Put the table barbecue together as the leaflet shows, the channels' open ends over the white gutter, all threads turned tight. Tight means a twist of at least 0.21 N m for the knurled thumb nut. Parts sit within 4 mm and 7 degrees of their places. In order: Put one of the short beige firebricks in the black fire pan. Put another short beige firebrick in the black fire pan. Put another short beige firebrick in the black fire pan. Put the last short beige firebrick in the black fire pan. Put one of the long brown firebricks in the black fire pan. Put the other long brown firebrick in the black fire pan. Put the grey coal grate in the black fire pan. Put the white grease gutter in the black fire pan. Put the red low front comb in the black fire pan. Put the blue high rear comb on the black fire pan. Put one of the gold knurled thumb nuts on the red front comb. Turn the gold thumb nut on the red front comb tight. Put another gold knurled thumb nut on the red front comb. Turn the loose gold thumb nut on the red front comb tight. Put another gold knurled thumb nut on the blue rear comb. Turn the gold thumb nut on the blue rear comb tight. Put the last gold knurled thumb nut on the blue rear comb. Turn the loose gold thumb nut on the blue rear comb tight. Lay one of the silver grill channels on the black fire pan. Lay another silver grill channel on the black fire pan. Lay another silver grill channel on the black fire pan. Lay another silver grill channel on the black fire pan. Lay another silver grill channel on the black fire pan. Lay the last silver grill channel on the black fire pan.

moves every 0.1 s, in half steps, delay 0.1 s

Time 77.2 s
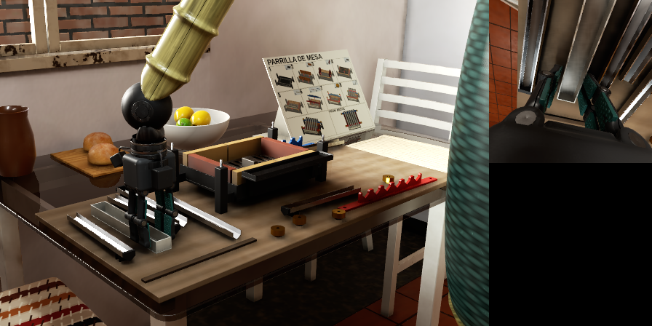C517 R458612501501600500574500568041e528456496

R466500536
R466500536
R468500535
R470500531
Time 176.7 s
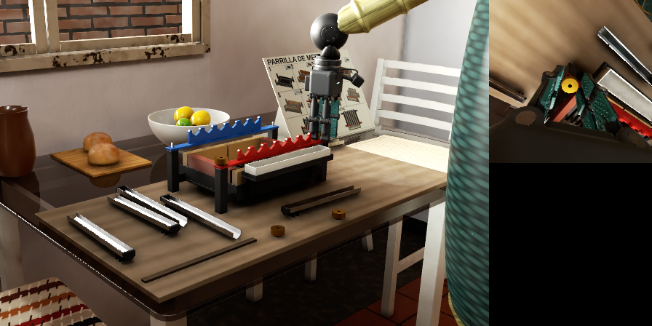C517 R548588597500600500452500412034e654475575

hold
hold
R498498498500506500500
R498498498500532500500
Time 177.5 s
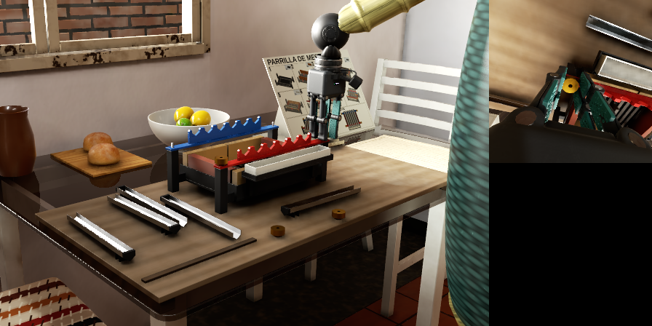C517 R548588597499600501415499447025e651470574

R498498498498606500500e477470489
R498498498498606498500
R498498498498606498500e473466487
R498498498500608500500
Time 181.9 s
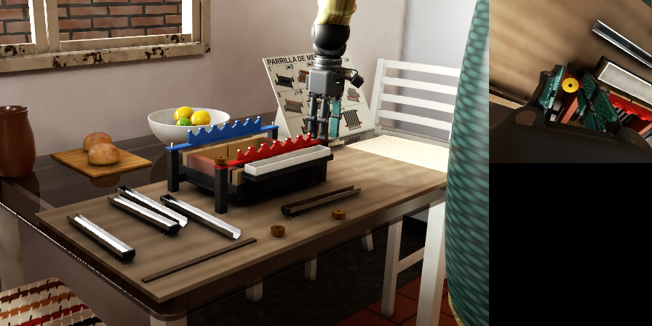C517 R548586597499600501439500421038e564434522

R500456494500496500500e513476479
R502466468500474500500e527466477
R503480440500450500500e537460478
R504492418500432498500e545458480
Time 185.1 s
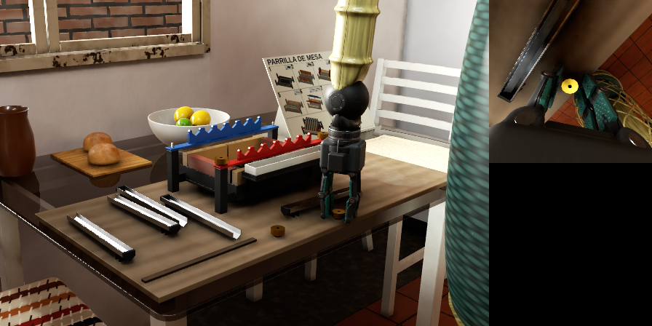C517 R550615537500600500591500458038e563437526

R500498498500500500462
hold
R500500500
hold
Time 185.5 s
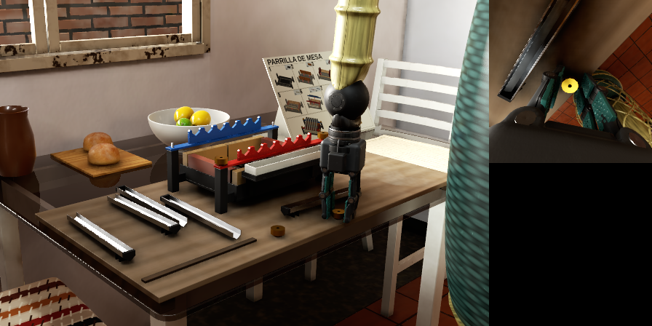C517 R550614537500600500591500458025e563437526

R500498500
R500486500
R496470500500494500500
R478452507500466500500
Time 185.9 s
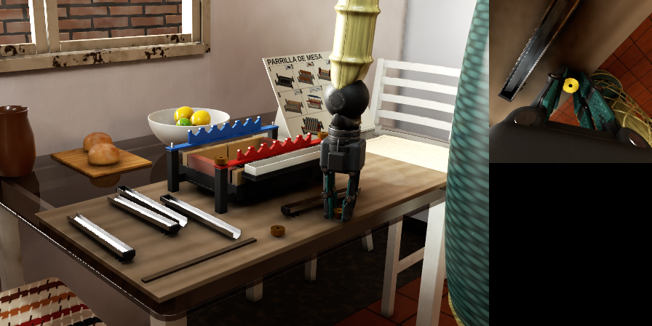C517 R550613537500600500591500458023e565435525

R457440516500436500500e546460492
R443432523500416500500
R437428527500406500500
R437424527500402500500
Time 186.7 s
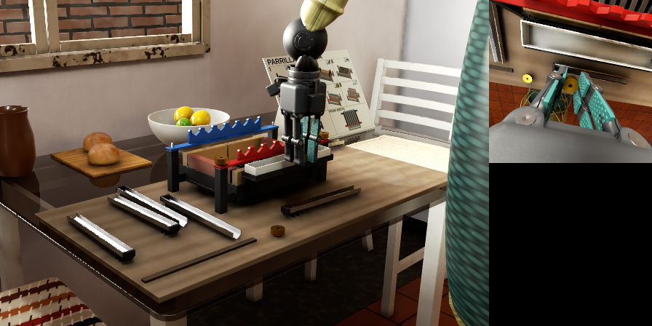C517 R528586546501600501575499567023e590426532

R435472525498402500500
R435480525500402502500
R435486525500402502500e513560563
R435494525500400500500e505566560
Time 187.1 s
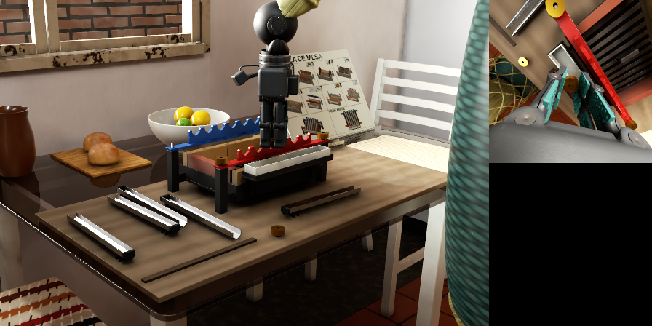C517 R514580551501600501510499600023e598436547

R435498527500400502500e498566552
R435498527500402502500e492562544
R437494525500402502500e486560537
R437496523500402502500e482560533
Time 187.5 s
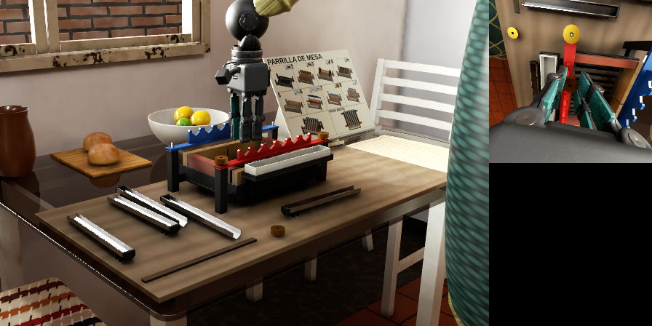C517 R500579557501600501439500579023e597450559

R435498525500402502500e479560529
R435498527500402502500e473558525
R435496525502400502500e471554519
R437496523502402502500e469552515
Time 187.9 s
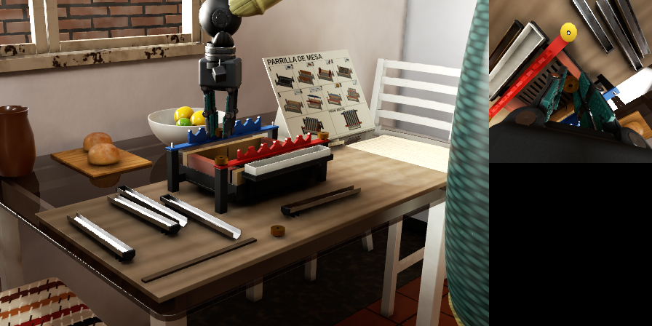C517 R486579563500600500402500517023e592463565

R439498523500404502500e463550510
R439498523500406500500e464550508
R439498525502406502500e462550506
R445510523502414502500e462548502
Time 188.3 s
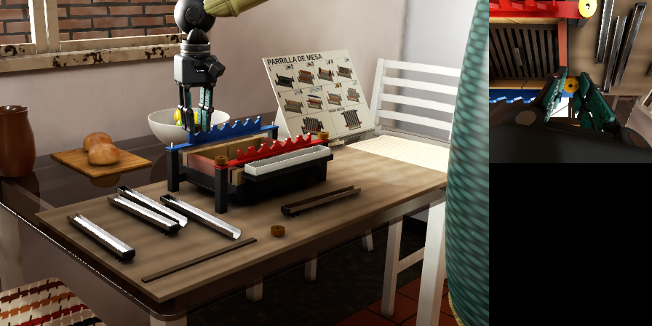C517 R472578568500600500415500448023e584475568

R451524518500426502500e462548500
R463532512500444500500e470544501
R474526509500460500500
R488516503502478502500
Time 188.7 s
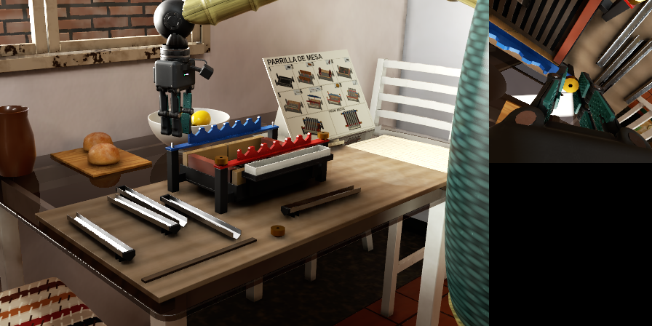C517 R461583573500600500458500409023e575487568

hold
hold
R500498500500500500500
hold
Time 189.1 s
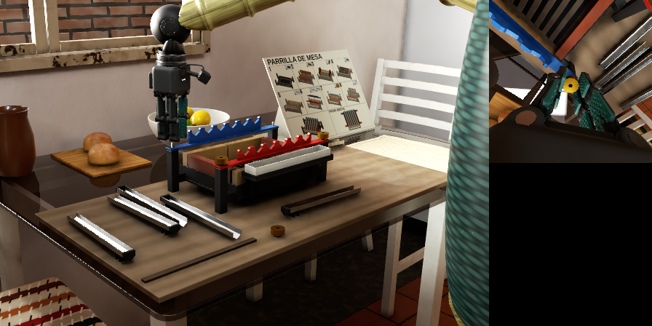C517 R460584573499600500464500407023e575487568

hold
hold
R498500500
R498502502
R498504500
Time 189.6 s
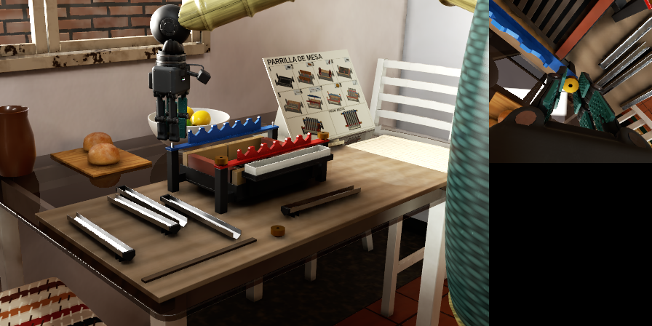C517 R460585573499600500464500407023e575488568

R500510500
R500516500
R500514500
R500510498
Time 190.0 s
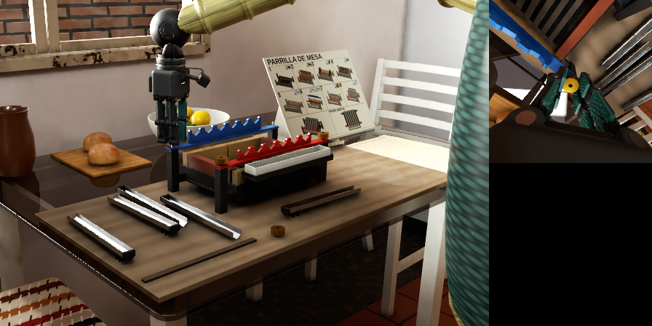C517 R460587574499600500464500407023e574489568

R498504500
hold
hold
R498504500500526500500
R498504500500556500500
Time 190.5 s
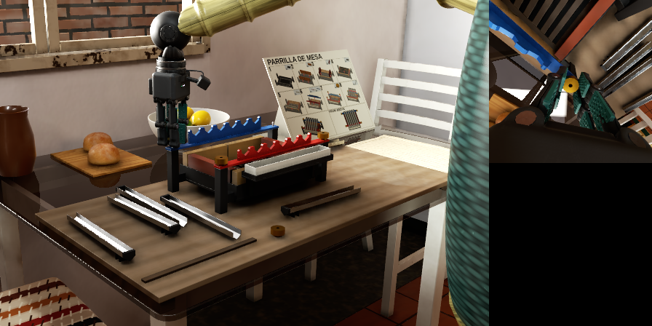C517 R460588573499600500464500407023e574489568

R498504500498580500500e494486492
R498502498498598500500
R498502498498604500500e489480487
R498500498500606500500
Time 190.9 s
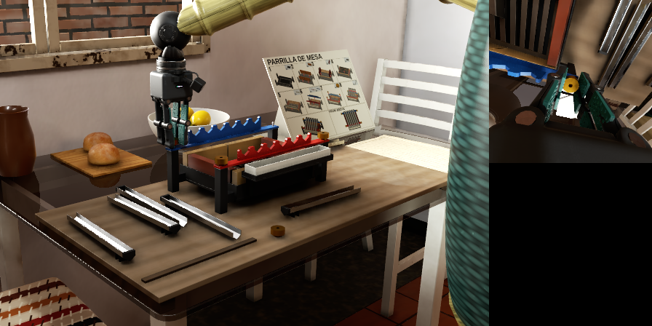C517 R460588574499600500415500448023e572484565

R498500498500606500500e487474483
R498500498500608500500
R498500498500608500500
R498500498498610500500e483472477
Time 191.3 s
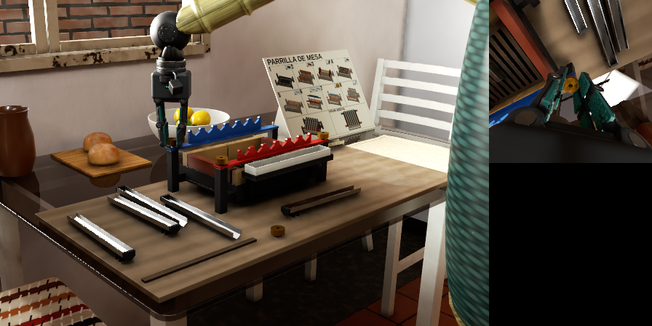C517 R460588574499600500401499514023e570479562

R498500498498612500500
R498500498500612500500e479470473
R498500498500612498500
R498500498498612498500
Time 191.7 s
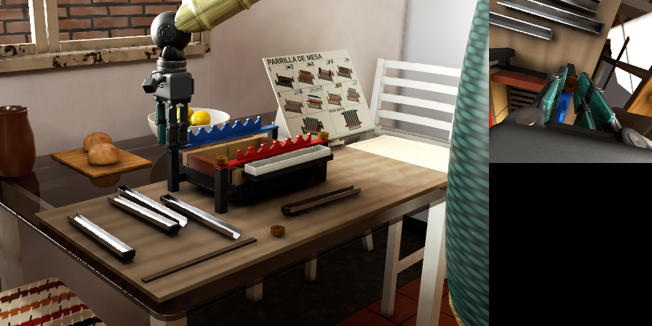C517 R460588574499600500443499582023e566473557

R498500498498612500500e474472465
R498500498500612500500
R498500498500610498500
R498500498498612498500e470476461
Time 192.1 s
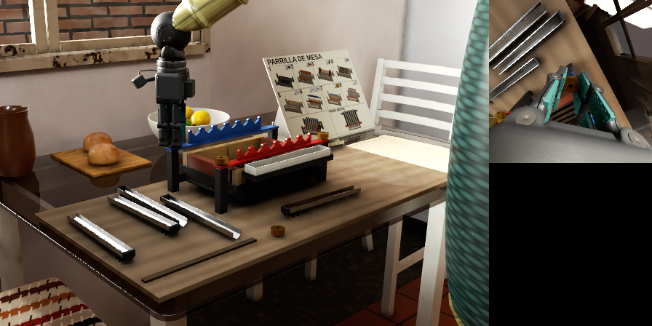C517 R460588574499600500523500597023e560466549

R498500498498612500500
R500500498500612500500
R500500498500610500500e466480454
R498500498498610500500
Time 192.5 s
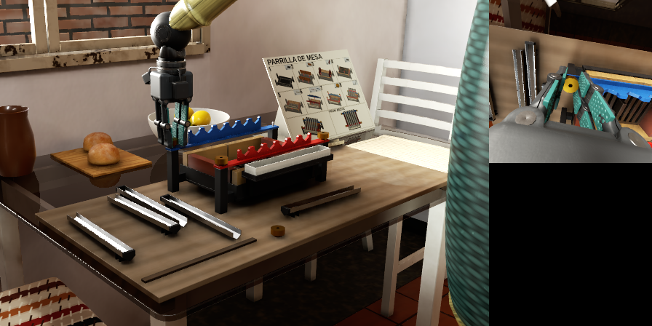C517 R460588574499600500588501548023e553460539

R500500500498610500500
R500500500500610498500
R500500500500612498500e462492448
R500500498500610498500
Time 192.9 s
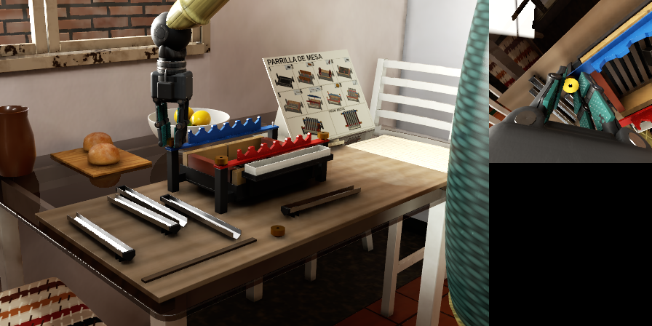C517 R460587574499600500591501458023e544457526

R500500500500590498500
R500500500500560498500
R500500500500532498500
hold
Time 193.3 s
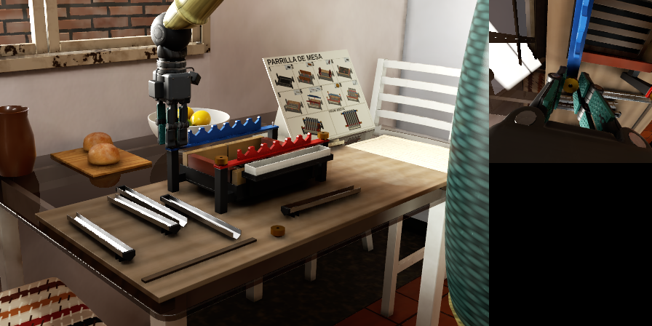C517 R460587574499600500555501416023e540456519

hold
R500500500500500500511
hold
hold
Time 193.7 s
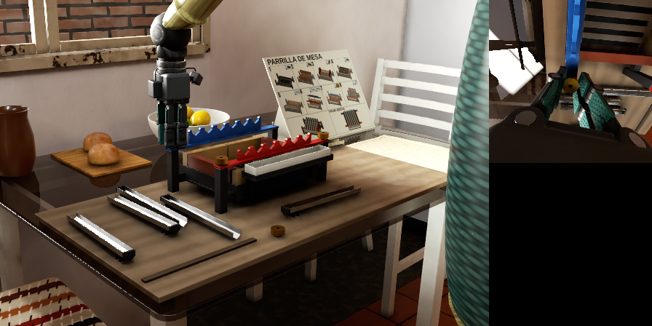C517 R460587574499600501550501414030e539456518

hold
hold
R500500498500480500500
R500500498500454500500
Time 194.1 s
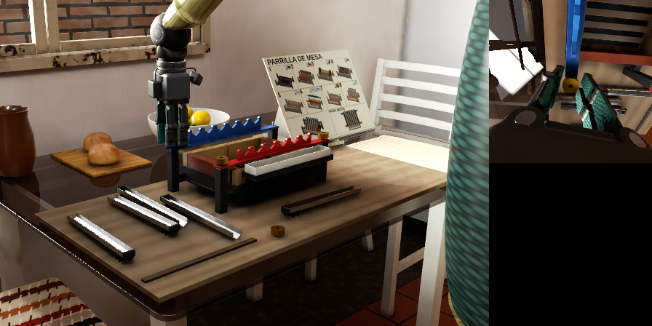C517 R460588574499600501552501415034e539456518

R500500500500426500500
R500498500500404500500e535506554
R500498500500394500500
R500500500500390500500
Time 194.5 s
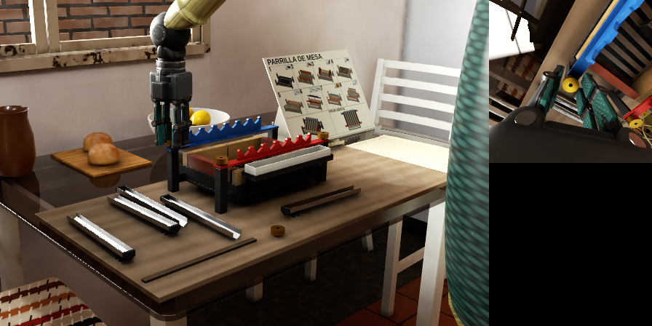C517 R460587574499600500595501469034e546457529

R500500500500390500500
R500498500500390502500e539516554
R500498500500390502500
R500500500500390500500
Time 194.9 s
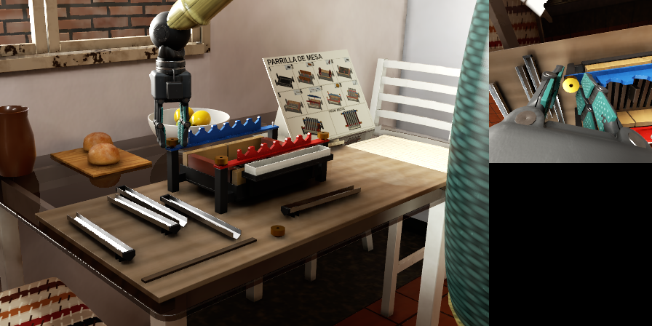C517 R460587574499600500592501540034e552460537

R500500498500390500500e534526548
R500500498500390502500
R500498500500390502500
R500500498502390500500e528530539
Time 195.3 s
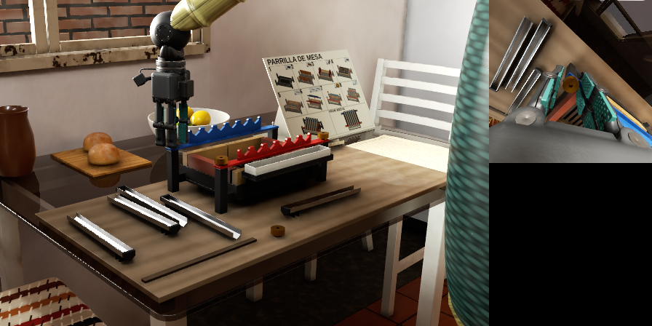C517 R460587574499600500532500595034e559465547

R498500498502388500500
R500500498500388500500
R500498500500390500500
R500500500500390502500e524534533
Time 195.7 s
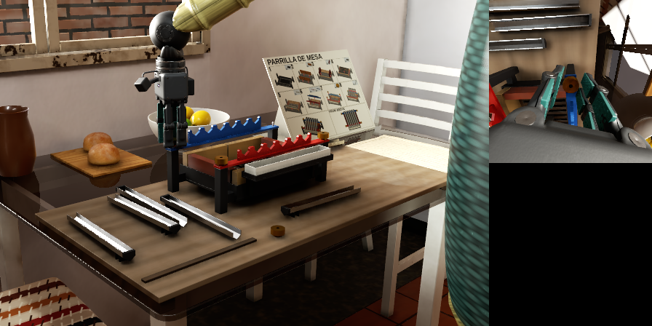C517 R460587573500600500442499582034e566473556

R500502498500390500500
R500500500500390500500
R500500500500392500500e519532525
R500498498500394502500
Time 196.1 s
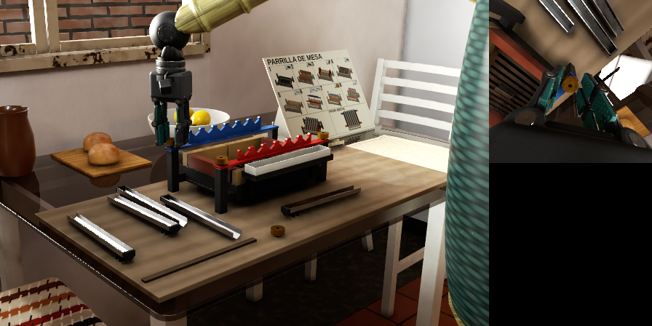C517 R460587573500600500401500513034e570480562

R500500500500394502500
R500500500502394500500e513528517
R500502498502394500500
R500502498500396500500
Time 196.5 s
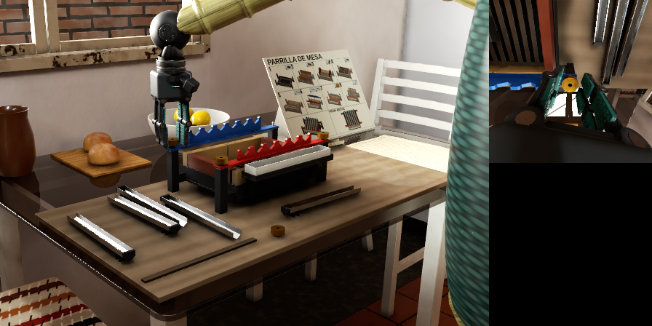C517 R460588573499600500422500438034e573486566

R500498500500408500500e511522513
R500500500500434500500
R500500500500462500500
R500500498500484500500
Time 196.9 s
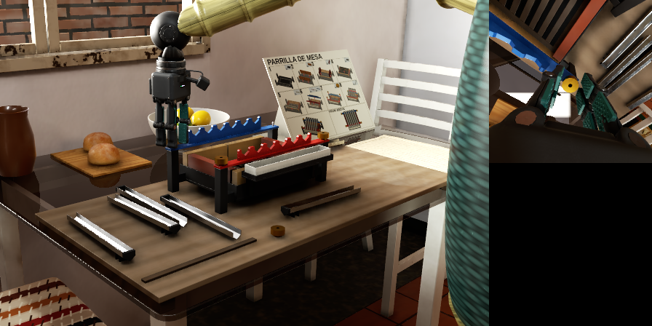C517 R460588573500600500462500407034e574489568

R500500498
hold
R500500500500500500500
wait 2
R500498500500500500481
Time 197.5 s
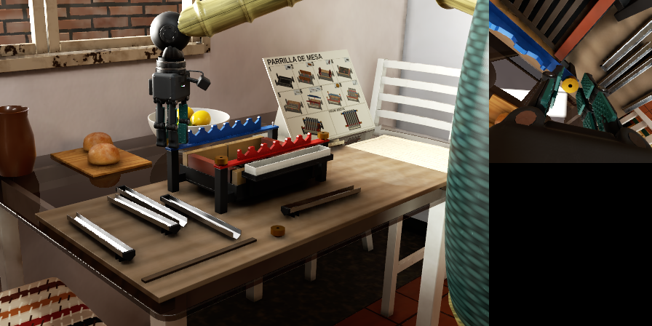C517 R460588573500600500464500407034e574489568

hold
hold
hold
R500500498500512500500
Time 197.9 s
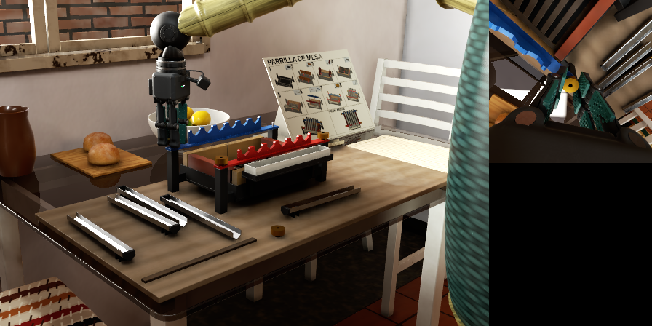C517 R460588573500600500464500407023e574489568

R500498498500536500500
R500498498500564500500e496488494
R498498498500588500500
R498498498500600500500e491478488
